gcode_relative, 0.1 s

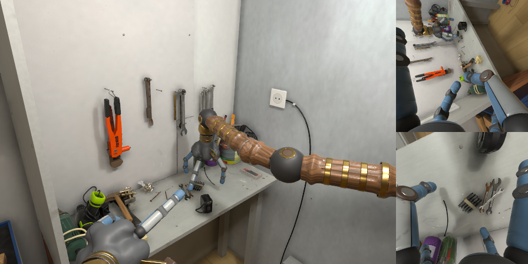R 922 -108 64, 5 1 -100, 90 43 5, 158, tips 0 -91 179, 146 0 158, 0 86 179, -146 0 158. L 601 410 250, 68 -59 -44, -68 -27 -69, 15, tips 0 17 179, 146 0 157, 0 -17 179, -141 0 162. Camera 144 607 694, 70 -61 -37, -65 -76 2

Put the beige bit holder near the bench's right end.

T1 G91 G1 X2.1 Y6.7 Z-1.9 A0.0 B-0.2 C0.0 S140.9
T1 M100 (thumb) 0.0 2.3 0.0
T1 M100 (middle) 0.0 -3.2 0.0
